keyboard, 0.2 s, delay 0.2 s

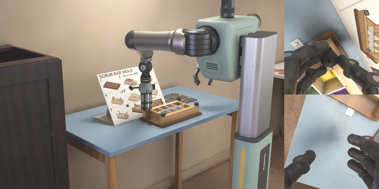R 369 623 2360, -1 100 1, -95 -1 30, 50, tips 0 -35 144, 23 33 147, 0 34 146, -23 33 146. L 17 718 2183, 0 100 0, -11 1 99, 23, tips 0 17 145, 23 -13 147, 0 -24 147, -23 -14 146. Base. Camera 1638, 0 28 96, 100 1 0

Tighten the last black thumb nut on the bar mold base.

L> e8 x18 thumb 0 -21 -13 index 0 11 -5 middle 0 11 -4 ring 0 12 -5
